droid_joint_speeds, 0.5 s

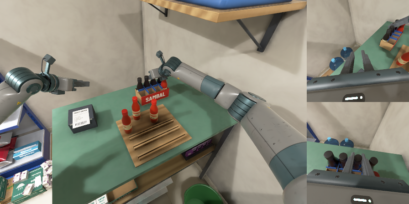R joints 70 21 -67 73 -136 52 30, 901 -59 988, 71 31 -63, 40 -92 0, 25. L joints 49 52 -37 114 -130 65 27, 739 288 1066, 77 -29 -57, -34 -94 1, 27. Torso joints 730. Base. Head -5 42. Camera 141 -5 1462, 74 -6 -67, -8 -100 0

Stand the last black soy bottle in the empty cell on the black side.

[-0.01, 0.00, 0.00, 0.00, -0.02, 0.00, 0.02, 0.69, 0.00, 0.00, 0.00, 0.00, 0.00, 0.00, 0.00, 0.79, 0.000, 0.000, 0.000, 0.000, 0.00, 0.00]
